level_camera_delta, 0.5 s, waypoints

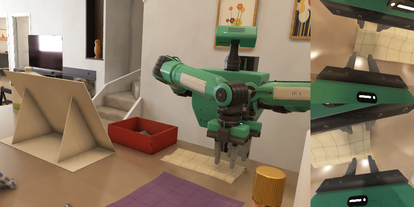R 227 315 725, 3 100 3, 81 0 -58, 36. L 286 321 795, -12 97 -18, -81 1 58, 36. Base. Camera 1286, 1 20 98, 100 -6 0

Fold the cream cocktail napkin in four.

R508505500 L500501500 B500500500
